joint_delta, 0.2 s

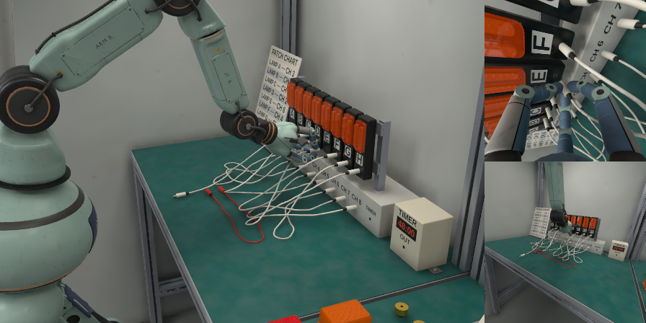R joints -2 45 109 -7 -43 -159, 658 47 135, 87 12 -48, -49 25 -83, 6, tips 0 -12 143, 11 6 146, -8 4 145. Torso joints 280. Base. Camera 23 -1136 681, 32 86 -40, 94 -35 -2

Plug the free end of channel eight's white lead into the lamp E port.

R499498484502530503511t500516491i468485475m531488476
